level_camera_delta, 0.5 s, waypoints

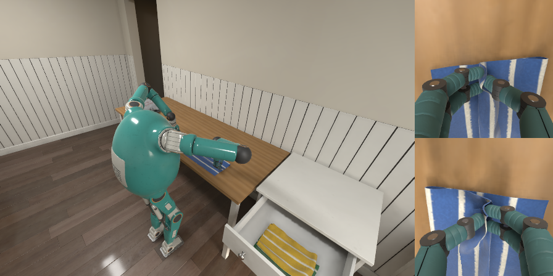R 129 834 974, 15 98 14, -61 20 -77, 0, tips 0 -7 143, 12 9 145, -12 9 145. L -234 833 1330, 15 98 14, 76 -21 62, 0, tips 0 7 143, 12 -8 145, -12 -7 146. Base. Camera 1666, 2 52 85, 100 -5 0

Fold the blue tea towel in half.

R500499500499501500500t500506497i500495498m500495498 L500501500500499500500t500491496i500507497m500507497 B500500500
